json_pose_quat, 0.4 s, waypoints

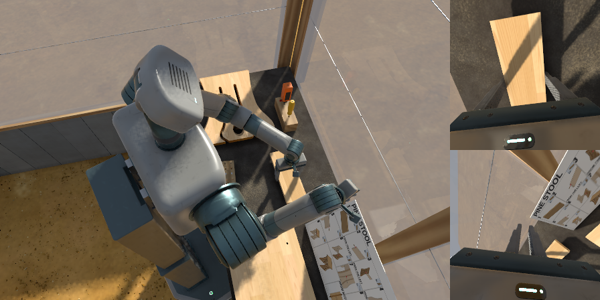R 538 -261 1065, 64 -3 -77, -77 -1 -64, 20. L 526 11 737, 3 -3 -100, -95 32 -4, 100. Base. Camera 3 -369 2099, 22 43 -88, 85 -52 -5
{"right": {"position": [0.538, -0.261, 1.065], "rotation": [0.230, -0.665, 0.663, -0.254], "gripper": 0.020}, "left": {"position": [0.526, 0.011, 0.737], "rotation": [0.001, -0.583, 0.812, -0.021], "gripper": 0.100}, "base": [0.000, 0.000, 0.000]}

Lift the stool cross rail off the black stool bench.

{"left": {"position": [0.501, 0.027, 0.805], "rotation": [-0.009, -0.664, 0.722, -0.194], "gripper": 0.090}}
